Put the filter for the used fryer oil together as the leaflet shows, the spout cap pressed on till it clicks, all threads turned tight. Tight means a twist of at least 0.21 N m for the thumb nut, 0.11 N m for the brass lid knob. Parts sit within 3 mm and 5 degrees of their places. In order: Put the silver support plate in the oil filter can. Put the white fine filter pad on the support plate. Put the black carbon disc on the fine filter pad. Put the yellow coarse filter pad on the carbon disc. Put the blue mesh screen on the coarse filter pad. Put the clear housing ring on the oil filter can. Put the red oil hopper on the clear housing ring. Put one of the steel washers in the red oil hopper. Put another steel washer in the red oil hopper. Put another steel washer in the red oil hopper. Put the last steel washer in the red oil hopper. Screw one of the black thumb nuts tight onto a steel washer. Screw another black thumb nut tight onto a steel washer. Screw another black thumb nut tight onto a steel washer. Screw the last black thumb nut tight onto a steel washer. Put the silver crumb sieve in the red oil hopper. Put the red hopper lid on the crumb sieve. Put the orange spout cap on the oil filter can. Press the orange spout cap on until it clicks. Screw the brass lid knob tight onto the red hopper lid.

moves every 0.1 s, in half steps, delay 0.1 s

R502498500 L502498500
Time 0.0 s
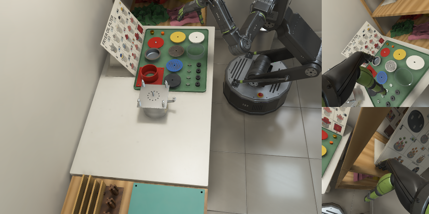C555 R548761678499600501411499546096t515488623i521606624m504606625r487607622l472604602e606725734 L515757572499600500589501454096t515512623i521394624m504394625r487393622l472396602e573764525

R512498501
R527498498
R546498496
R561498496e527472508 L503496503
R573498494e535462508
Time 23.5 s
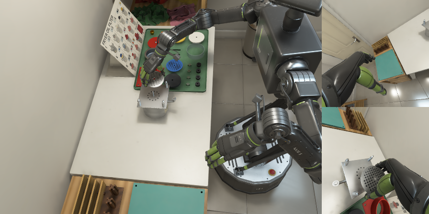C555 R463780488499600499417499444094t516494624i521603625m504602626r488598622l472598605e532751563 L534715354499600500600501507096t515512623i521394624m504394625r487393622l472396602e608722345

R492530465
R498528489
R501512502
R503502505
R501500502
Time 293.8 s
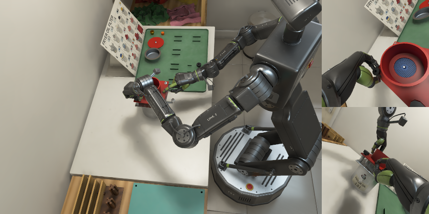C555 R487800484443581489420442485000t533578594i529610621m506540564r490538558l478538555e588771549 L442788469500600500584500445024t517472623i523433625m506432625r490460559l478459554e503752391

L501496502498412501500t498504501i500504500
L502498500498490501500t500495500i500502499m500503499r500500501l500500501
L503500497498566500500t501483496i499506497m499509497r500500498l500499498
L504498493500598498500t503473491i498511496m499514495r500500497l500500497
L503498497500602498500t502475491i498512496r500500497l501500497e498466463
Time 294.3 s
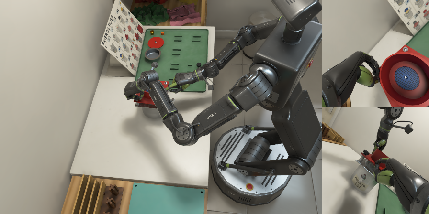C555 R487800484443581489420442485000t533578594i529610621m506540564r490538558l478538555e588771549 L442788469500600500590500456020t516470623i523436624m506434624r490460565l479461558e503755395

L500496498502596500500i498514496m500513496r500500497l501500497
L500496498502592500500t500479493m500512496
L500496498502592500500t500489497i499506498m500506498r500500499l500500499
Ri500491503 L499496498502596500500t500500499i500499500m500499500r500500502l500500502
L500496498502562500500t500501500i500498500m500498500r500500502l500500502
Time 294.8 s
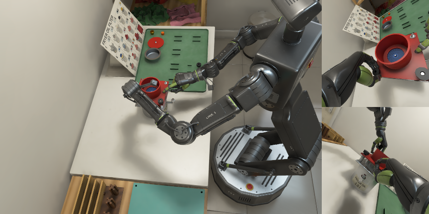C555 R487800484443581489420442485000t533578594i529610621m506540564r490538558l478538555e588771549 L441788469500600500523500403020t518470623i523436625m506435625r491460561l479461555e500750394

L502496500500486500500
L502498500500428500500
L504498501500408500500e528530469
Ri499492503 L505496503500402500500t500498499e531558501
L501498502500400500500
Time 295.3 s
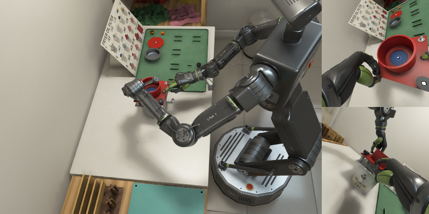C555 R487800484443581489420442485000t533578594i529610621m506540564r490538558l478538555e588771549 L442788469500600500555500417024t517472624i523434625m506432625r491460563l479461557e502752393

L500498500500398502500t498499501i500498500m500499500r499500503l500500503e511538531
L500496500500396502500t498504501i500498500
L501496502500404500500t499493499i500504499m500504499r500500501l500500501
L501496502498474500500t501481494i499511498m500510497r500500497l500500498
L502500500498556500500t503473490i499514496m500514495
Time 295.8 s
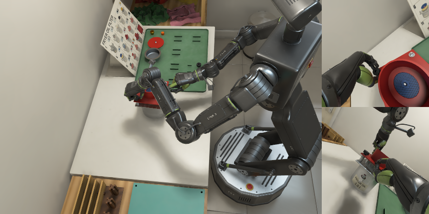C555 R487800484443581489420442485000t533578594i529610621m506540564r490538558l478538555e588771549 L442788470500600501599500488022t515470623i523434625m506432625r490460565l479461559e505763403

L501500496500594500500r500500497l501500497
L501498496500600500500t502475490i498512496m500513495r500500497
L500498498500602500500t501476491l501499498e487462476
L500498498502600500500t500478492i498511497m499512496l500500498
L500498498502598499500t500489497i500505499m500505499l500500499
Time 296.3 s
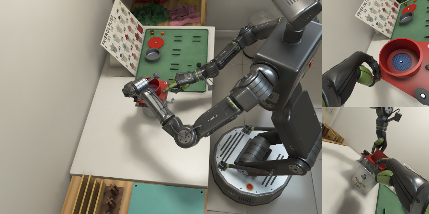C555 R487800484443581489420442485000t533578594i528610622m506540564r490538558l478538555e588771549 L442788469500600499556499417019t517469623i523436625m506434624r490460561l479460555e504756394

L498498500502600499500t500500499i501500500m500499500r500500501l500501501
L500498500502556500500t500502500i500498500m501497500
L502498500500476500500
L504498501500420500500e528532468
L506498501500402500500m500501500e535552483
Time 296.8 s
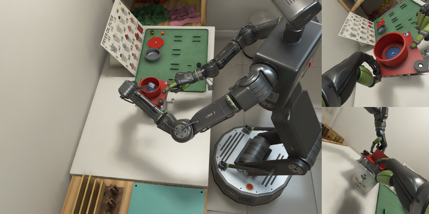C555 R487800484443581489420441485000t533578594i529610622m506540564r490538558l478538555e588771549 L441788468500600499527499404024t518472624i524434625m507432625r490460561l479461556e500753399

L503498503500400500500
L501498502500396502500
L501496502498394501500t498498501i500498501m500499501r500500505l500500504e507530539
L501498502498394500500
Ri500492502 L501496502500426500500t498502500i500499500
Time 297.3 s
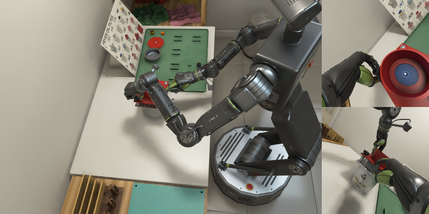C555 R487800484443581489420442485000t533578594i529610622m506540564r490538558l478538555e588771549 L442788469500600500594500466025t516471624i524432625m507431625r490460564l479461558e506764399

L501498502500506500500t500493498i499505499m499505499r500499500l500499500
L500498498498576500500t502481494i499512497m499512496r500500497l501499498
L501498494500602500500t503472490i498516496m499516494
Ri499492503 L501498494502606500500t501474490i498512496r500500497l501500497
L499498496502604500500t499476491i498511497m500513495r500500497
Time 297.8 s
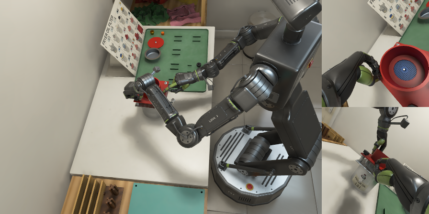C555 R487800484443581489420442485000t533578594i529610621m506540564r490538558l478538555e588771549 L442788469500600500577500436018t518468624i524437625m506434625r490460564l479460558e506762398

L499496498502602500500t499485495i499507498m500509497r500500498l500500499
L496496499502602500500t499497499i500502499m500502499r500500501l500500501
L498496500502594500500t500502500i500499500m500498500
L500496500502558500500t499503500i500497500m500497500r500500502
Lm500497500l500500501
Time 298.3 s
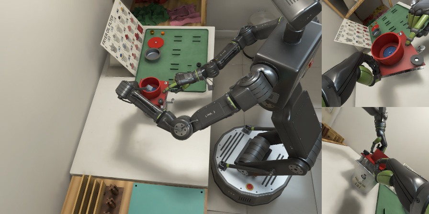C555 R487800484443581489420442485000t533578594i529610621m506540564r490538558l478538555e588771549 L441788469500600500500500400021t520470624i524435625m506433625r490460563l479461557e500755403

hold
L502496500m500501500
Lt499499500m500501500
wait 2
Ri499492502 Lt499499499
hold
Lt499498499
hold
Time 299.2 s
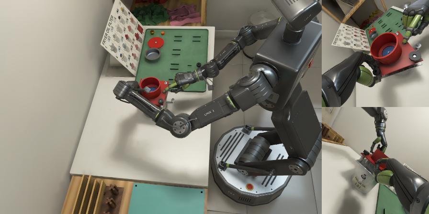C555 R487800484443581489420442485000t533578594i529610621m506540564r490538558l478538555e588771549 L441788469500600500496500400025t518472624i524433625m506432625r490460564l479461558e499754405

Ri499491503
L503496503500474500500
L503496503500434500500
L506498501500408500500e533532456
L506498501500400500500t501497500e534542477
L503496503500398500500
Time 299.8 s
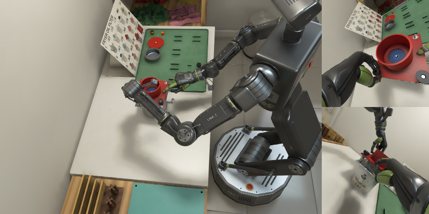C555 R487800484443581489420442485000t533578594i528609621m506540564r490538558l478538555e588771549 L442788469500600500545500411024t517471623i524433625m506432625r490460564l479461558e503758398

Ri500492503 L501496504498394500500
L501498504498394501500t498503500i500499500m501505500r500500502l500500502
L501498502500394502500
L502496500500434500500t498501500m501500500
L504498501498516500500t500490498i499504499m500504498r500499500l500500499
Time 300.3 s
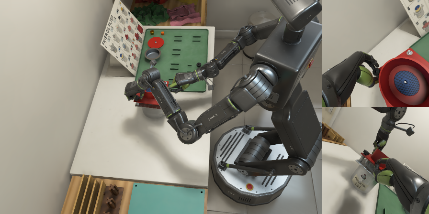C555 R487800484443581489420442485000t533578594i529610621m506540564r490538558l478538555e588771549 L442787470500600501599501484026t516473624i524432625m507433626r490460566l479461559e507766404

L504500499498580500500t501479494i499510498m499509496r500500497l500500497
L503498497500604500500t502476492i498512497m499511495l501500497
L501498496500604498500t501476491i499510497m499513494r500500497e490472473
L499498498502604499500t501476491i498510497m500514494r500500497l501499498
L498496500502602500500t500485495i499506498m500508497r500500499l500500499
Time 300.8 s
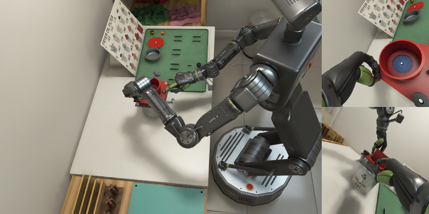C555 R487800484443581489420442485000t533578594i529610621m506540564r490538558l478538555e588771549 L442788469501600499562499421018t517468623i523436624m506434625r491460562l479461556e506761397

L498496500502606500500t500498499i500501500m500501500r500500501l500500501
L500496500502574500500t499502500i500498500m500498500
L502496500502492500500m500498500l500500501
L504498501500426500500
Ri498491502 L506498499500402500500
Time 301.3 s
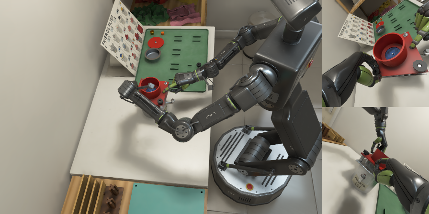C555 R487800484443581489420442485000t533578594i529610621m506540564r490538558l478538555e588771549 L441788469500600500525500403023t517471624i523434624m506432625r491460563l479460557e501757402

L504496501500398500500e522526487
L501498502500396500500
L501498502500394500500t498499501i500497501m500499500r499500503l500501503
Ri499490503 L501496502498392500500m500499500
L502496500498420501500t499498501
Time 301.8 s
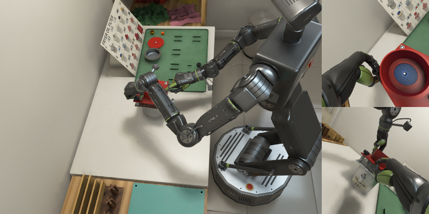C555 R487800484443581489420442485000t533578594i529610621m506540564r490538558l478538555e588771549 L442788469501600501594500465025t516471624i524432625m506430625r490460564l479461558e506764400

Ri499489503 L502496500500498502500t500497499i500503499m500504499
L502498499500572500500t501487496i499509498m500509498r500499498l501499498
Ri498489504 L503498497500602500500t502477491i499514497m500513496r500500497
Ri498489504 L502498499502606500500t502474489i498514496m500514495l501500497
L500496500502606499500t501475490r500500497l501500497
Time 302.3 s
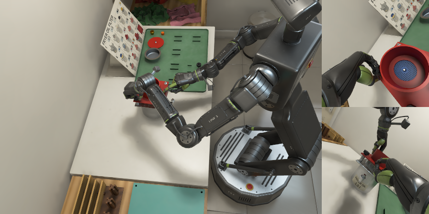C555 R487800483443581489420442485000t533578594i528610621m506540564r490538558l478538555e588771549 L442788469500600500578500438019t516467623i524434625m506432625r490460564l479460558e506763398

Ri499490503 L500496500502604499500t501482494i499509498m500510497l500500499
L500496500502602500500t500495498i500502499m500503499r500500501l500500501
L502496500502586500500t500501500i500498500m500498500
L503496503502516500500t500501500i500497500m500497500
L503496503500442502500
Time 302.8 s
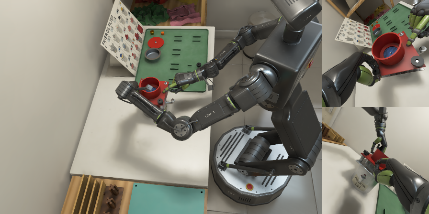C555 R487800484443581489420442485000t533578594i528609622m506540564r490538558l478538555e588771549 L441788469501600500506500400023t517470624i523434625m506432625r490460563l479461557e500755403

L506498499498406501500i500499500m500501500e534538467
Ri499491503 L506498501500400502500e533546489
L501498502500398502500
L501496502500396502500t499499500i500502500m500499500r500500502l500500502
L501496502500394500500t499502500i500503500
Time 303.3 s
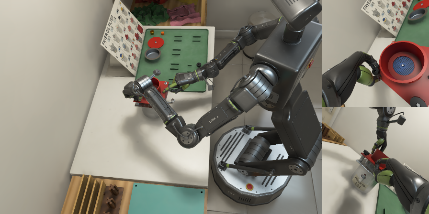C555 R487800484443581489420442485000t533578594i529610621m506540564r490538558l478538555e588771549 L442788469500600500580500440024t516470624i523432625m506430625r490460564l479461558e506763398

Ri499490503 L501496502500398500500t499499500i500499500m500501500
L502496500500464502500t501487496i499505498m500507498r500499499l500500499
L502498499500550502500t502476492i499510497m499512496r500500497l501500497
L501498496500594500500t502474490i499512497m499514495
L501498496500606500500r500500497l501499497
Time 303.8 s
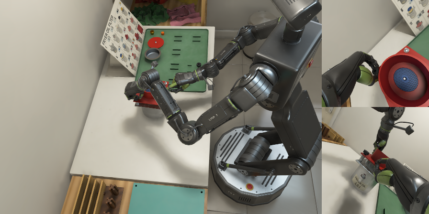C555 R487800484443581489420442485000t533578594i529610621m506540564r490538558l478538555e588771549 L442788469500600500592500461019t517466623i524434624m506431624r490460564l479461557e507766403

L500498498500604500500i498512497r500500497
L500496500502604500500t499479491i498511497m500512496l500500498
L498496500502606499500t500490497i499505499m500505499r500501500l500501500
L498496500502604499500t500500499i500499500m500499500r500500502l500501501
L500496502504574501500t500501500i501497500m500497500
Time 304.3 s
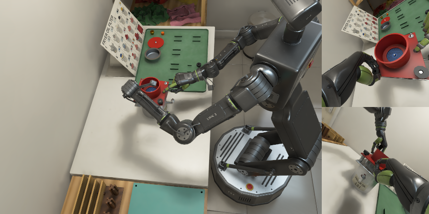C555 R487800484443581489420442485000t533578594i529610621m506540564r490538558l478538555e588771549 L441788468501600499520499402019t518467624i524434625m505432625r490461561l479461555e502758400

L501496502504534501500
Li500499500m500499500
Li500502500m500503500
L502496500500498500500i500502500
L501498502500468500500t498498499
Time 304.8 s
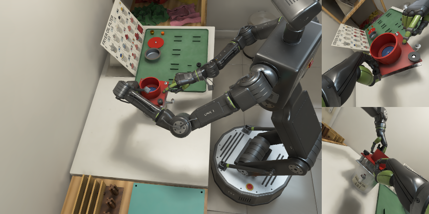C555 R487800484443581489420442485000t533578594i529610621m506540564r490538558l478538555e588771549 L441788469500600500496500400022t519469624i524433625m505431625r490460563l479461556e499754406

L501498502500426502500e528530457
L504496501500402502500
L506496501500398500500t499497499
L505496505500398500500
Ri499491502 L503498505500396500500t498502500i499498500m501500500r500500502l500500502
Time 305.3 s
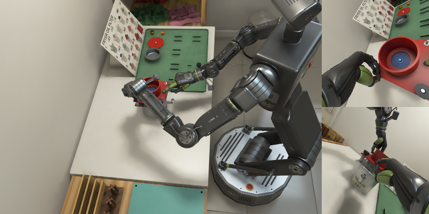C555 R487800484443581489420442485000t533578594i529610621m506540564r490538558l478538555e588771549 L442788469500600500564500423022t516470623i524433625m505432625r490460563l479461556e505760397

L503498503500392500500t500492498i499504499m501505498
L503496503500394500500t502481494i498509498m501510497r500499499l500499500
L502496500498448500500t504473490i498514496m500513495r500500497l501499497
Ri499490503 L502498499498534500500m499513495r500500497
L503498497498588500500i498513496m499514494r500500497
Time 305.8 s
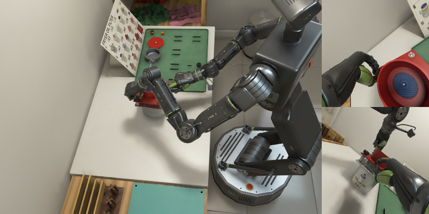C555 R487800484443581489420442485000t533578594i529610621m506540564r490538558l478538555e588771549 L442788470500600500598500481019t515468623i524435625m506433625r490460562l479460556e506766405

Ri498489503 L503498497500604500500m499513495r500500497l500499498
L500498498500606498500t502476491l500499498
Ri499489504 L500496500502602499500t501477492i498512497m500512496r500499497l500499498e482476506
Ri499489504 L500496500502602499500t500488496i499506498m501506498r500500499l501500500
L500498500502602500500t499500500i501500500m500499500r500500501l500501501
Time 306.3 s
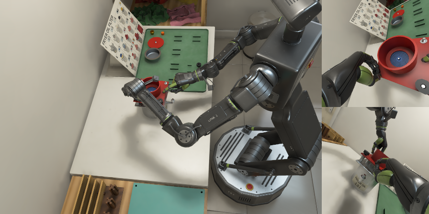C555 R487800484443581489420442485000t533578594i528609621m506540564r490538558l478538555e588771549 L441788469500600500543499409018t518468624i523435625m505434624r490459558l479459553e504759397

Ri499490503 L501496502502564500500t499502500i500498500m500497500
L503496503502486500500i500498500
L504498501500424500500
Ri499491503 L506498501500404500500i500501500m500501500e531538472
L505498503500398500500t500499499m500502500e529544499
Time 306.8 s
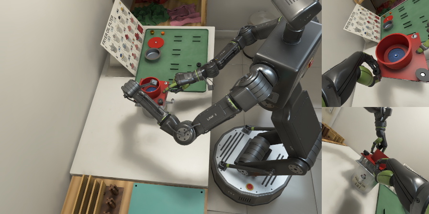C555 R487800484443581489420441485000t533578594i528609622m506540564r490538558l478538555e588771549 L441788469500600499542500409024t517471624i524432625m505431625r490460559l478460554e503757399

Ri500491503 L503498503500396500500
L501498502500392500500t498500500i500499500m501500500r500500507l501501506
L502498500500394500500t499489498i499505499m501505499r500500505l501501504
L504496501500420502500t501479493i499510497m500510496r499499501l500500501
L502496500498500501500t503474490i498513496m500513495r500500497l500500497
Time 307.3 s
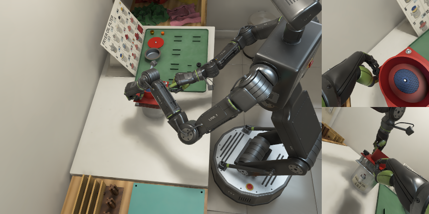C555 R487800484443581489420442485000t533578594i529610622m506540564r490538558l478538555e588771549 L442788469500600501597500475022t515470623i524433625m506432625r491460564l479461558e507767404

L502498499498572500500i498513496r500500497
L501498496500602498500t502479493i498512497m500512496r500500497l501499498
L500498498500604498500t502477491i498514496m500513495r500500497l501499498
Ri499491502 L502496500502604500500i498513496l501499498
L502498500502604500500t501483494i499509497m500509497l500500499
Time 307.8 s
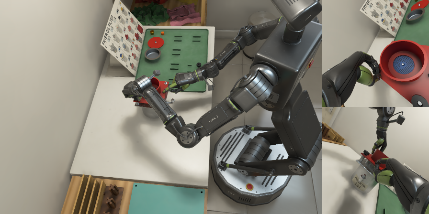C555 R487800484443581489420442485000t533578594i529610622m506540564r490538558l478538555e588771549 L441788469500600499565499424019t517467623i524434625m506433624r490460559l479460554e506762398

L500498502502604499500t500495498i500502499m500502499r500500501l500500501
L501496502502586499500t500501500i500498500m500499500
Ri499491503 L503496503502508500500t500502500i500497500m500497500
L506496501500434502500e525526465
L506498499498402501500i500500501m500499500
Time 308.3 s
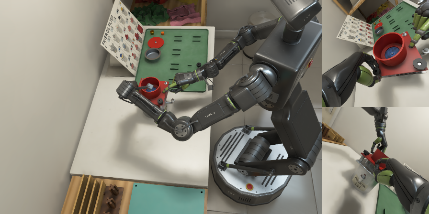C555 R487800484443581489420442485000t533578594i529610621m506540564r490538558l478538555e588771549 L441788469501600500521500402025t516471624i524432625m506431624r490460560l479460554e500756403

L504498501500398502500i500501500m500502500
L503496503500398502500t500501500
L503496503500396502500t498499501i500505500m501499501r500500506l500501505
L501496502500392502500i500499500
L502496500500408502500
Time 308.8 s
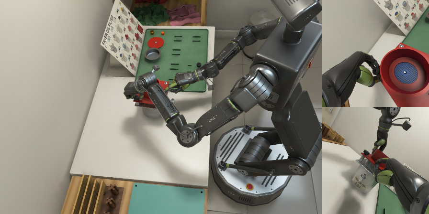C555 R487800484443581489420442485000t533578594i529610621m506540564r490538558l478538555e588771549 L442788469500600500592500461024t516470624i524433625m506430625r491460563l479461557e506764399

L502496500500482500500t500497499i499502499m500504499
L502498499500562500500t501486495i498509498m499509497r500500498l500500498
L501498496500598500500t503477491i498514497m499514495r500500497l501500497
L501498496500604500500t502475490i498514496m500513495
L500496498502606500500i498514496m500513495r500500497l501499497e486474489
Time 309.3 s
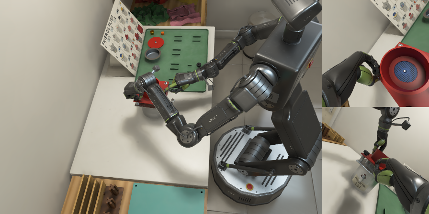C555 R487800484443581489420442485000t533578594i528610621m506540564r490538558l478538555e588771549 L442788469500600499581499441019t516467623i524434625m506432625r491460564l479461557e506763399

Ri500491503 L500496500502604499500t500481493i498511497m500510497l500500498
L500496502502604499500t500493498i499504499m500504499r499500500l500501500
L500496502502600500500t500501500i500499500m500499500r500500502l500500502
L501496502504568501500t500501500i500497500m500498500l500500502
Lm500498500
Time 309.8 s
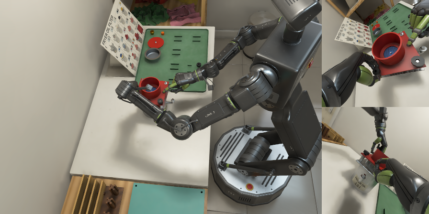C555 R487800484443581489420442485000t533578594i529610621m506540564r490538558l478538555e588771549 L441788469500600500501500400022t517470624i524434625m506432625r490460563l479461556e500756404

L502496499500504502500i500499500m500499500
L502496499m500501500
L502498500500496500500t499498499
L502498500500462500500
L502498500498422501500
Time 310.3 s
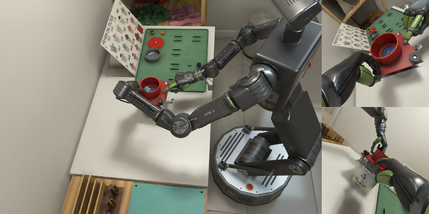C555 R487800484443581489420442485000t533578594i529610621m506540564r490538558l478538555e588771549 L441788469500600501500501400024t517471624i523432625m506432625r491460563l479461557e499755406

L506498501498402501500e533532456
L505496503500400500500t500497499e532542485
Ri499491503 L505498503502398500500t501497499
L503498503500394500500t499503501i500501500m501500500r499500503l500500503
L503498503498394500500t500504501
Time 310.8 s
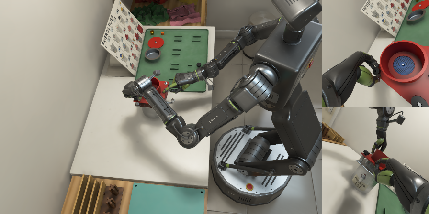C555 R487800484443581489420442485000t533578594i529610621m506540564r490538558l478538555e588771549 L442788469500600500573500431023t515470623i524432625m506431625r491460564l479461557e506763398

L501498502498396500500t500496500i500503500m500504499r500500501l500500501
L502496500500456502500t502483495i499508498m499509497r500500497l500499498
L502498499500542502500t503473490i498513496m499514495l501500497
L503498495498592500500m500514494r500500497l501499497
Ri498491503 L501498496500606498500t501476490i498513496m500514494r500500497
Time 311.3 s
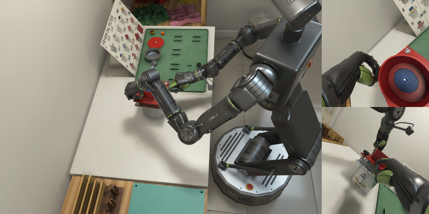C555 R487800484443581489420442485000t533578594i529610621m506540564r490538558l478538555e588771549 L442788470500600500593500463019t517467623i523435625m506432625r490460563l479461557e507767404

L500498498500604498500t500477491m500514495l501499498e488472483
L500496500502602500500t499478492i499512497m500513496r500500498l500500498
L498496500502604500500t500489496i499506498m500506498l500500499
L498496500502604500500t500499500i500499500m500499500r500500501l500500501
Ri500491503 L500496500502550500500t500501500i500497500m500497500
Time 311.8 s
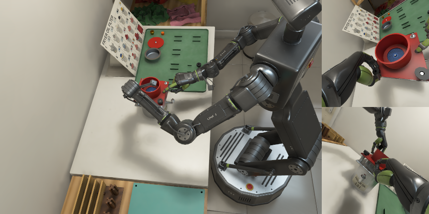C555 R487800484443581489420442485000t533578594i528610622m506540564r490538558l478538555e588771549 L441788469500600499521499402019t518468623i523435625m506433625r490460560l479460555e503759401

L503496503500466500500m500498500
L506498501500412500500i500499500
L506498501500400500500m500502500e528530468
L504498501500398500500i500501500
L503498503500396500500
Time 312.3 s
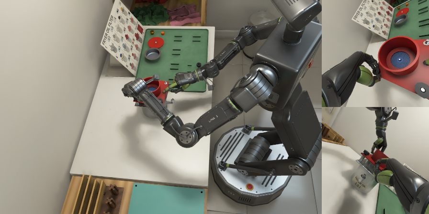C555 R487800484443581489420441485000t533578594i529610622m506540564r490538558l478538555e588771549 L441788469500600500563500422023t517470624i524432625m506431625r490460562l479460556e505761398

Ri499491502 L503498503500394502500t498498500i500501500r500500504l500501504
L502496500500394502500t499487497i499505499m500508498r500500502l500501502
Lt501477492i498511497m500513495r500499499l500500499
L500496498498524500500r500500497l501499497
L501498496498586500500t502482493i499509497m499511495r500500497
